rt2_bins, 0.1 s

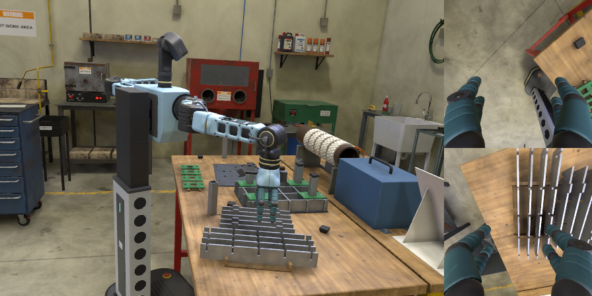R 18 -764 191, 0 0 -100, 62 79 0, 85, tips 19 -51 131, 19 51 131, -19 51 131, -19 -51 131. L 271 507 233, 0 0 -100, 41 -91 0, 112, tips 19 66 131, 19 -66 131, -19 -66 131, -19 66 131. Base. Camera -640 -1457 619, 56 79 -25, 82 -56 6

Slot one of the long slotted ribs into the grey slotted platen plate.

0 129 128 126 128 128 128 79 128 129 128 128 127 128 128 127 128 128 129 128 128 128 128 128 128 128 0 128 128 128 128 128 128 128 128 128 128 128 128 128 128 128
